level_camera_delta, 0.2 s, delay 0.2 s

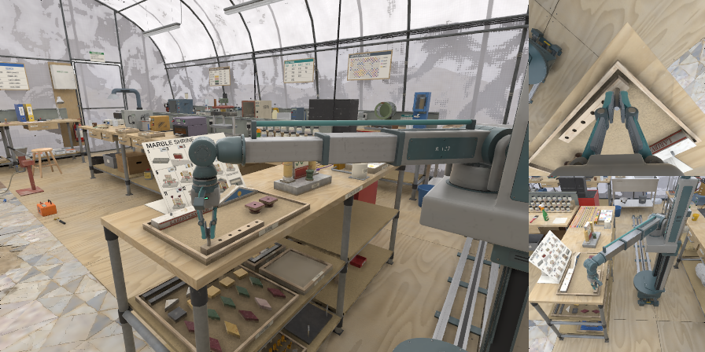R -156 361 716, 0 100 0, -100 0 -8, 9. Base. Camera 1294, 0 27 96, 100 0 0

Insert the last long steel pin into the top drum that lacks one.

R502470503500500500491 B500500500
